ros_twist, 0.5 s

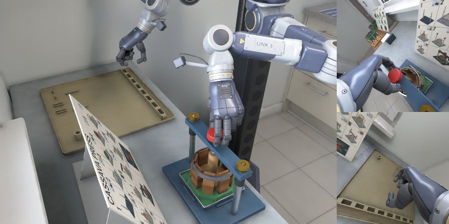R 429 -76 204, 0 0 -100, 99 -17 0, 20, tips 16 23 106, 17 71 108, 6 43 74, -10 41 66, -21 39 60. L 435 417 221, 0 0 -100, -42 -91 0, 49, tips 15 -14 124, 24 -79 125, 6 -79 125, -10 -40 66, -21 -39 59. Base. Camera 860 855 725, -43 -68 -59, -84 54 -1

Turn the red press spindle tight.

right_twist: {linear: {x: 0.000, y: 0.000, z: 0.000}, angular: {x: 0.00, y: 0.00, z: 0.00}}
right_gripper: {position: 0.020}
right_thumb: {thumb_x: 0.000, thumb_y: 0.000, thumb_z: 0.000}
right_index: {index_x: 0.000, index_y: 0.000, index_z: 0.000}
right_middle: {middle_x: 0.000, middle_y: 0.000, middle_z: 0.000}
right_ring: {ring_x: 0.000, ring_y: 0.000, ring_z: 0.000}
right_little: {little_x: 0.000, little_y: 0.000, little_z: 0.000}
left_twist: {linear: {x: 0.000, y: -0.001, z: 0.001}, angular: {x: 0.00, y: 0.00, z: 0.00}}
left_gripper: {position: 0.028}
left_thumb: {thumb_x: 0.000, thumb_y: -0.012, thumb_z: 0.001}
left_index: {index_x: 0.000, index_y: 0.010, index_z: 0.000}
left_middle: {middle_x: 0.000, middle_y: 0.010, middle_z: 0.000}
left_ring: {ring_x: 0.000, ring_y: 0.000, ring_z: 0.000}
left_little: {little_x: 0.000, little_y: 0.000, little_z: 0.000}
cmd_vel: {linear: {x: 0.000, y: 0.000}, angular: {z: 0.000}}
